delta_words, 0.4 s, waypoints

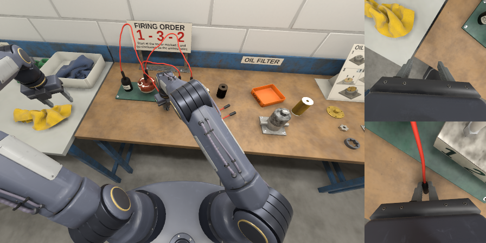R -89 679 550, -7 99 12, 86 0 52, 15. L -512 491 425, -6 99 14, 92 0 39, 66. Base. Head 0 56. Camera 700, 0 83 55, 100 0 0

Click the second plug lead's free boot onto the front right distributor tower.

R left 7 up 66 away 1 tipaway 7 ccw 24 tipleft 8 close 14 L right 0 close 1 B500500500
